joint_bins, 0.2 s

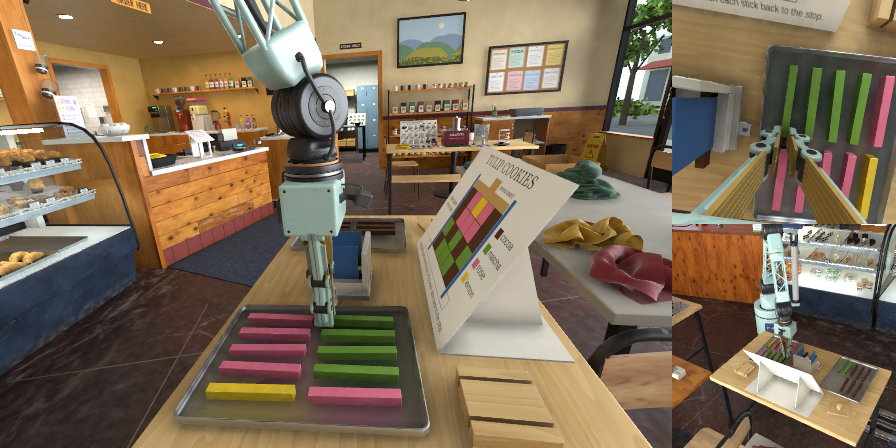R joints -10 32 120 0 28 42, 665 108 31, 0 0 -100, -54 -84 0, 12. Torso joints 58. Base. Camera 489 -356 367, 38 86 -33, 90 -42 -5

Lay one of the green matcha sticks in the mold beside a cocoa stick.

128 125 127 128 132 128 15 128 128 128 128
